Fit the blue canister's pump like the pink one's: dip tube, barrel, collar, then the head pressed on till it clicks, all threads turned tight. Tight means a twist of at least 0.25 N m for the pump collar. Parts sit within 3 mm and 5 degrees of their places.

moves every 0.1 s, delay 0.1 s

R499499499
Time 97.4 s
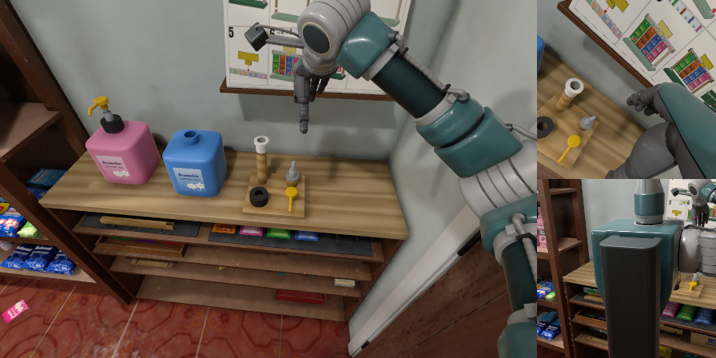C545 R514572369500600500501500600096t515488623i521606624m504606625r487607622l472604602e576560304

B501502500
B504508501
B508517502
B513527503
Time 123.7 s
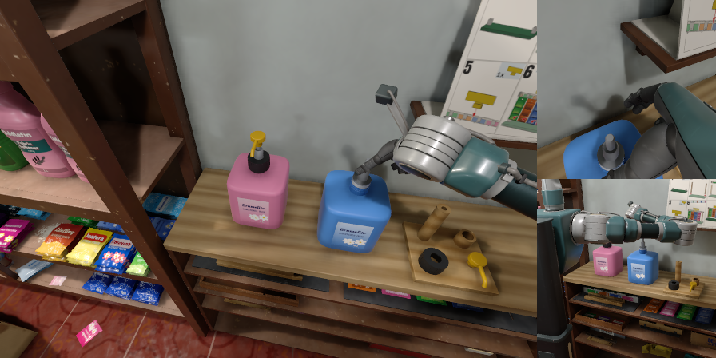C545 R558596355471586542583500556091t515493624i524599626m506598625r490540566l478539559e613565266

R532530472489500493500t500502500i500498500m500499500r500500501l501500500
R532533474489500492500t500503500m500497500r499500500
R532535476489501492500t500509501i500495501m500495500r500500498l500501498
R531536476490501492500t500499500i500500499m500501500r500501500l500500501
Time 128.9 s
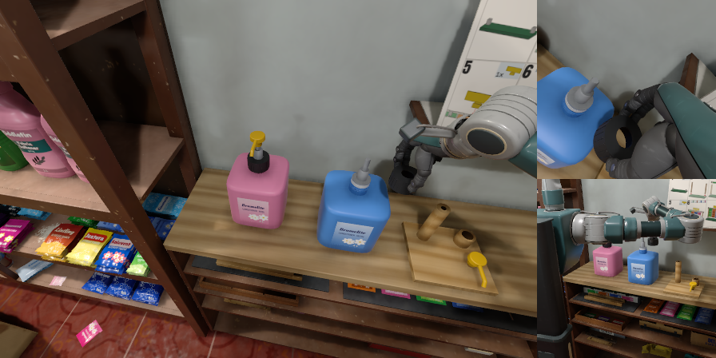C545 R567593346500600500499500600050t515513624i524578625m506578626r490542556l478541551e618559255

R471472518500480500500
R471476522500481500500
R474485523500484500500
R479495520501487500500
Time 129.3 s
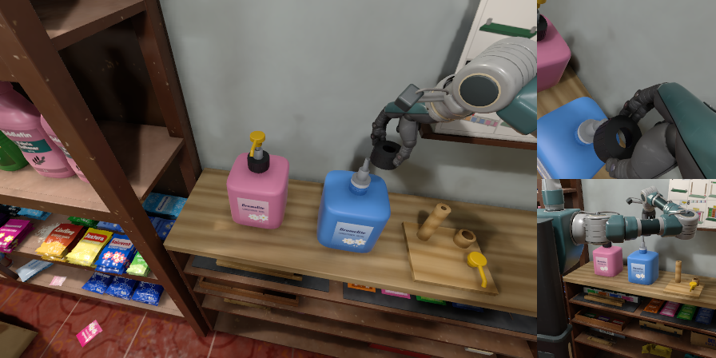C545 R556583354500600500472500596050t515513624i524578625m506578626r490542556l478541551e613557267

R488506512501492500500
R495512504
R499509499
R499503499500500500500
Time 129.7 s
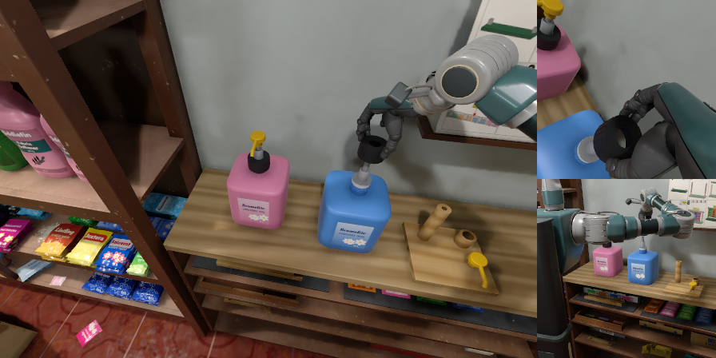C545 R552585359500600500463500593050t515513624i524578625m506578626r490542556l478541551e610559273

hold
R498500499
R499501499
R498508499
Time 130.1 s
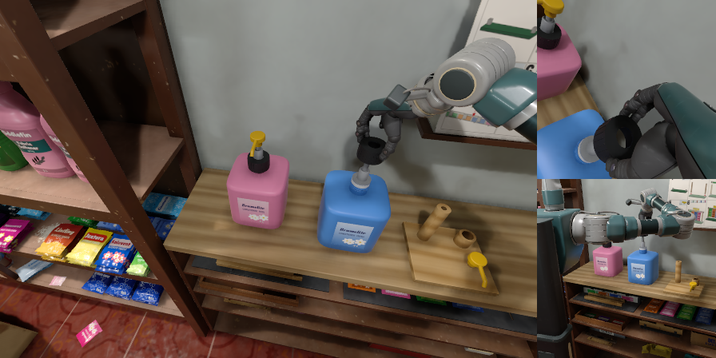C545 R552586359500600500463500593050t515513624i524578625m506578626r490542556l478541551e610559273

R498517499499500501500
R497525499
R499529499500500500500
R499529498
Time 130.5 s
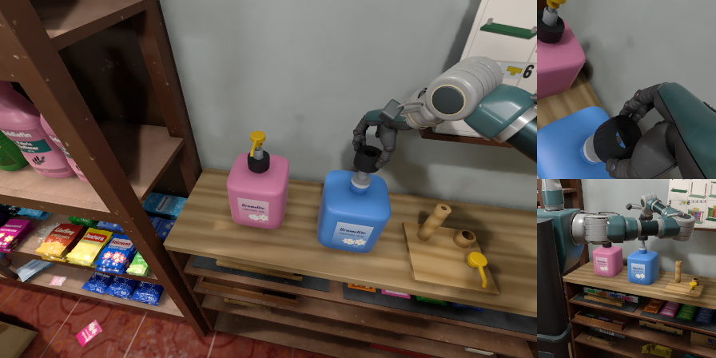C545 R552593359499600499463500593050t515513624i524578625m506578626r490542556l478541551e610561272

R499526498e501505497
R498521499
R499518499
R499515499
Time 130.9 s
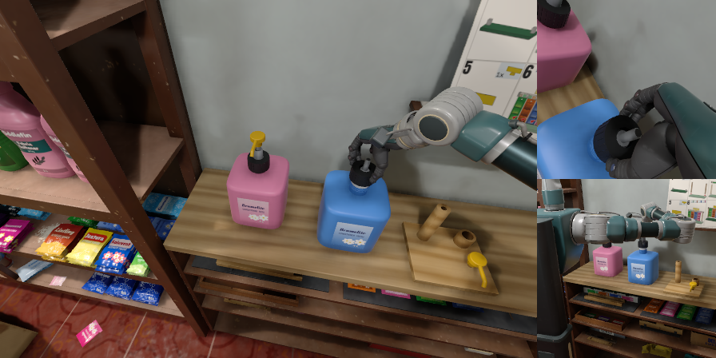C545 R552604359499600500463500593050t515513624i524578625m506578626r490542556l478541551e611564271

R499512499500503500500
R499507499500519500500
R499507498499537500500
R498504500500550500500
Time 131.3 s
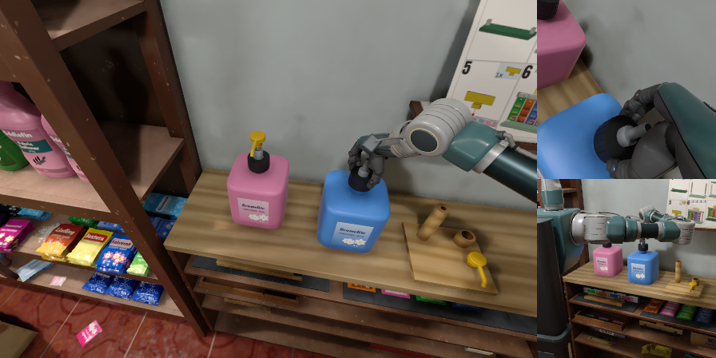C545 R552608359499600499479501598050t515513624i524578625m506578625r490542556l478541551e611565271

R499502500500556500500
R499501500500559500500
R499501500500560499500
R499502500499561499500t503522497i499491499m500490497r500501500e461507541
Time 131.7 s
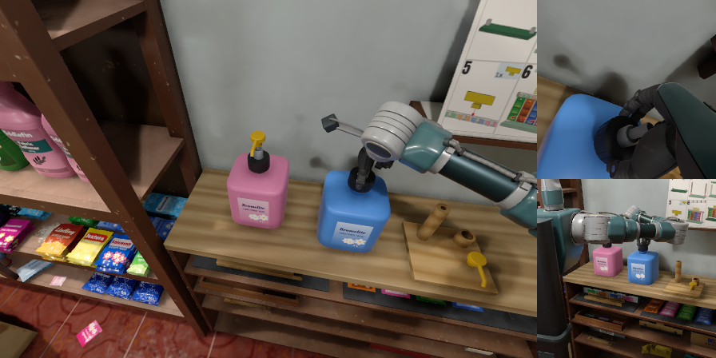C545 R552608359499600501562500579050t514512624i524577625m506578625r490542556l478541551e600569285

R499502500499561500500e461493539
R498502500499559500500e464466536
R499501499499557500500t506522497e468448531
R500501499500557500500
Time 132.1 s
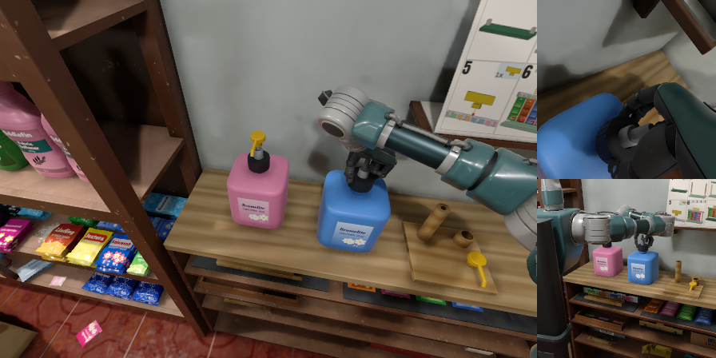C545 R553608360499600501598500518050t512513624i524577625m506579625r490543556l478541551e589565296

R500500499500558500500
R500500500500550500500e469468515
R499500501500530500500
R499499500500513501500
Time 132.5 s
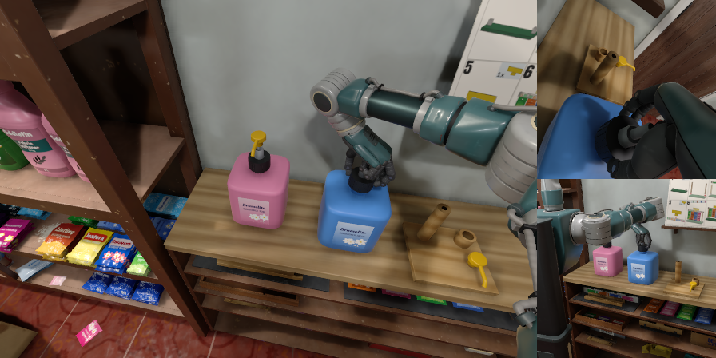C545 R553608359501600500585499447050t513514624i524578625m506579625r490543556l478541551e576546305

R500500500500505501500
R500500501500504501500e497497501
R499500501501504500500t506522497
R499500500501504500500
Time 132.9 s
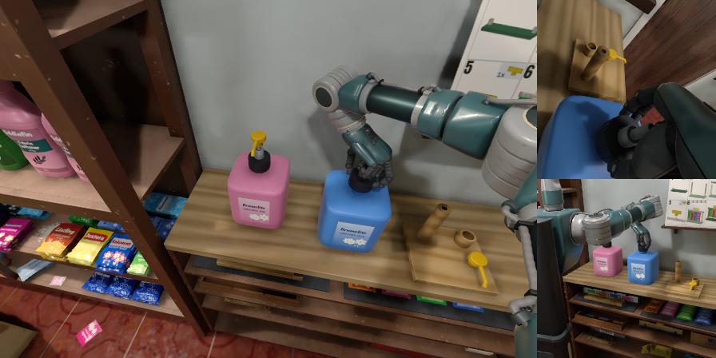C545 R553608359500600500581500442050t514514624i524578625m506579625r490543556l478541551e575546306

R499500500500504500500
R500500501500504500500
R500500501500504501500
R500500501501504501500e497498502
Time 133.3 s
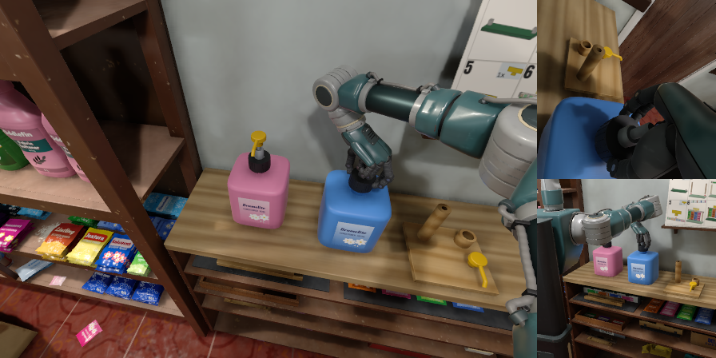C545 R553608359501600500578500438050t514514624i524578625m506579625r490543556l478541551e574546306

R500500501501504500500
R499500501501504500500t507522497i498490499
R500500500500504500500
R500500501500504501500
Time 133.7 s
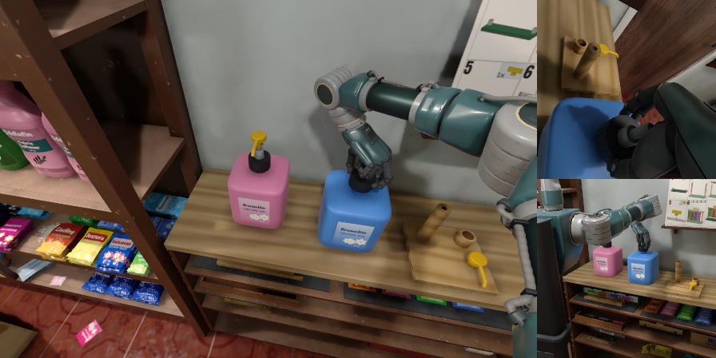C545 R553608359501600500575500434050t515514624i523578626m506579625r490543556l478541551e574546306

R500500501500504500500e497497500
R500500501501504500500
R500500501501504500500
R500500500500504501500
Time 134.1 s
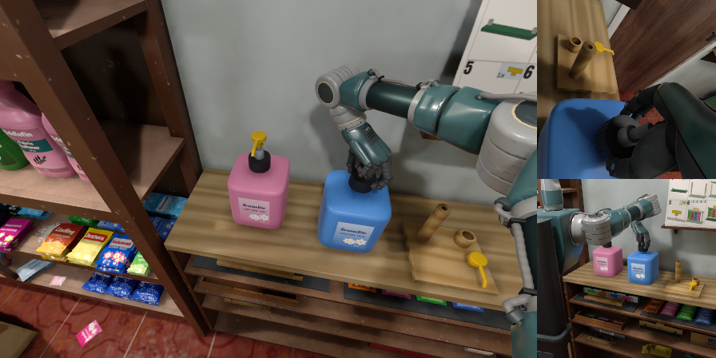C545 R553608359501600500572500430050t515514625i523579626m506579625r490543556l478541551e573545306

R500500501500504501500
R500500501500504500500
R500500500501504500500e498499501
R500500500501504500500e497498502
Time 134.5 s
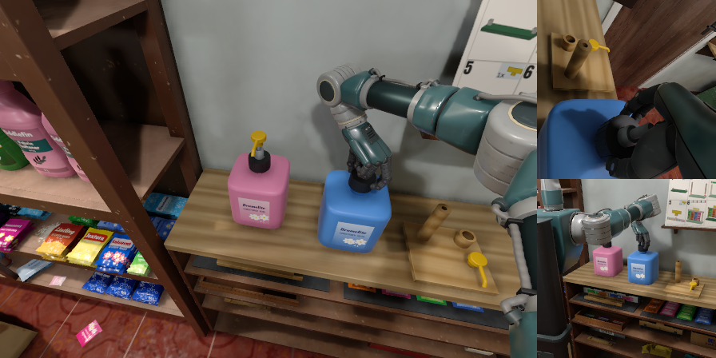C545 R553608359501600500568499427050t516514625i523579626m506579625r490543556l478541551e572546307

R500500501500504500500e496498501
R500500501500504501500t504521496i499488498m500489498e497497500
R501500501500504501500e497498501
R500500500501504500500e497496501
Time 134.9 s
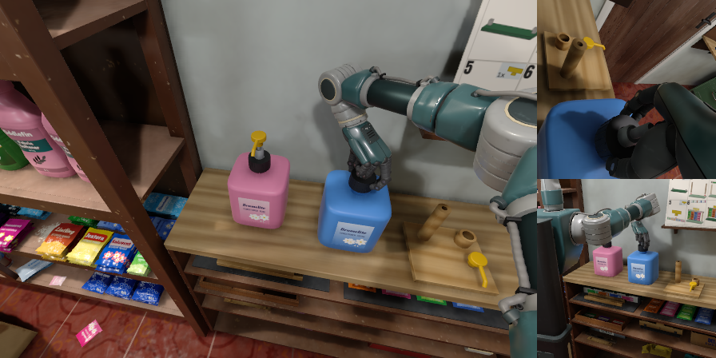C545 R553608359500600500563500423050t515514624i523578625m505579625r490543556l478541551e571544307

R499501500500503500500e495495501
R498501500500503500500e491488501
R498501500500503501500e489486502
R498501500500504501500e488485501
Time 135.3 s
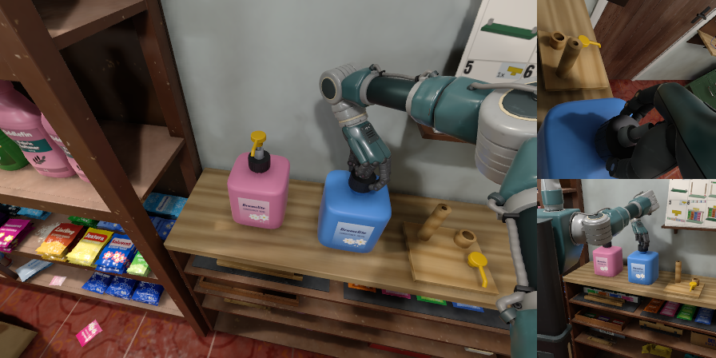C545 R553608359501600499560499420050t516514624i523579625m505579625r490543556l478541551e569541307

R500500501501504501500e488485501
R501499501501504500500e490488501
Re494494501
R500499501501501500500
